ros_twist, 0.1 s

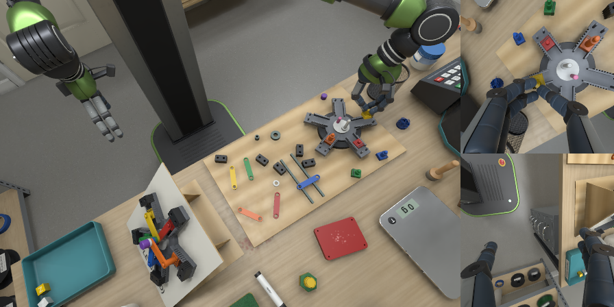R 191 -220 164, 29 0 -96, 96 0 29, 126, tips 0 -75 146, 12 74 147, -12 74 147. L 498 406 97, 28 -2 -96, -67 -72 -18, 0, tips 0 8 145, 12 -9 147, -12 -4 145. Base. Camera 685 -86 697, -40 15 -90, 50 86 -8

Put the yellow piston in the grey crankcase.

right_twist: {linear: {x: 0.000, y: 0.000, z: 0.000}, angular: {x: 0.00, y: 0.00, z: 0.00}}
right_gripper: {position: 0.126}
right_thumb: {thumb_x: 0.000, thumb_y: 0.000, thumb_z: 0.000}
right_index: {index_x: 0.000, index_y: 0.000, index_z: 0.000}
right_middle: {middle_x: 0.000, middle_y: 0.000, middle_z: 0.000}
left_twist: {linear: {x: 0.003, y: -0.002, z: -0.034}, angular: {x: 0.00, y: 0.00, z: 0.00}}
left_gripper: {position: 0.001}
left_thumb: {thumb_x: 0.000, thumb_y: 0.000, thumb_z: 0.000}
left_index: {index_x: 0.000, index_y: 0.000, index_z: 0.000}
left_middle: {middle_x: 0.000, middle_y: 0.000, middle_z: 0.000}
cmd_vel: {linear: {x: 0.000, y: 0.000}, angular: {z: 0.00}}
